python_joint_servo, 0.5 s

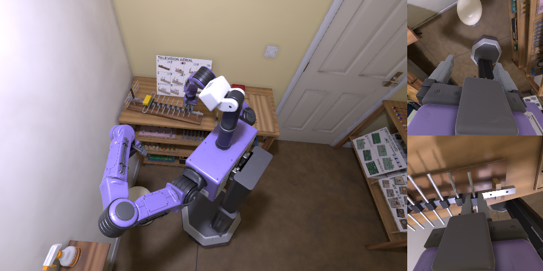R joints 129 -11 -20 103 51 -42 37, 487 -325 92, 0 0 -100, -91 -41 0, 15. L joints 170 53 27 126 -24 -94 73, 380 251 323, 0 0 -100, 0 -100 0, 94. Torso joints 786. Base. Camera -123 451 1233, 29 -47 -83, -80 -59 6
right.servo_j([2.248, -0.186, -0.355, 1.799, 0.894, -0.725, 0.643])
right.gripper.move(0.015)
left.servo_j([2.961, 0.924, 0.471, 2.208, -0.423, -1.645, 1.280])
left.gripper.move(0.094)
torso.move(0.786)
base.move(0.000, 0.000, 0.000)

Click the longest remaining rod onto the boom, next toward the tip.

right.servo_j([2.216, -0.176, -0.350, 1.780, 0.894, -0.704, 0.635])
right.gripper.move(0.000)
left.servo_j([2.955, 0.919, 0.475, 2.203, -0.422, -1.643, 1.279])
